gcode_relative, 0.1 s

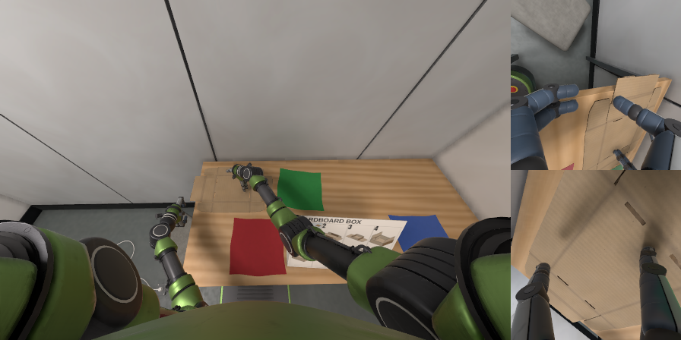R 623 107 41, 18 21 -96, -64 -71 -28, 126, tips 0 -77 145, 12 73 149, -12 76 147. L 429 368 48, 46 0 -89, 89 0 46, 44, tips 0 31 129, 12 -30 131, -12 -30 130. Base. Camera 104 1 907, 56 0 -83, -1 -100 0

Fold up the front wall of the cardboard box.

T1 G91 G1 X-0.1 Y-1.1 Z0.0 A-0.5 B0.6 C1.0 S126.1
T2 G91 G1 X0.0 Y0.0 Z0.0 A0.0 B0.0 C0.0 S44.1
